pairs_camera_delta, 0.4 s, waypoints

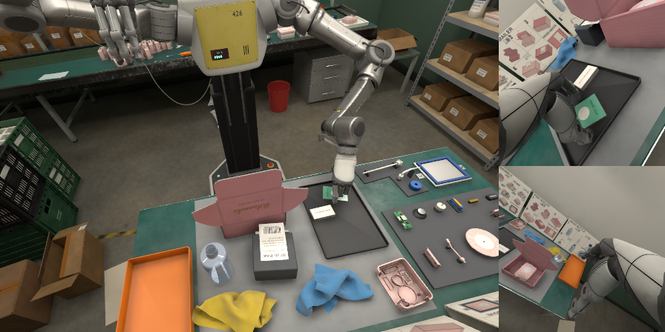R -243 -261 516, 9 68 72, 20 70 -69, 104, tips 9 -10 133, 25 112 135, 7 113 135, -11 113 131. L 309 92 864, 9 68 72, 22 -72 66, 46, tips 12 -8 133, 16 -94 134, 7 -47 81, -11 -44 72. Base. Camera 733, -9 -69 -72

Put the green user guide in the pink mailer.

R: position x=+0 y=+0 z=+0 rotation rx=+0.1 ry=+0.0 rz=+0.0 | L: position x=+0 y=+6 z=+7 rotation rx=+0.1 ry=+0.0 rz=+0.0 grip=-18 thumb thumb_x=+3 thumb_y=-13 thumb_z=-11 index index_x=+0 index_y=+15 index_z=-11 middle middle_x=+0 middle_y=+0 middle_z=-1 ring ring_x=+1 ring_y=+0 ring_z=+0 | base forward=+0 left=+0 turn_left=+0.0
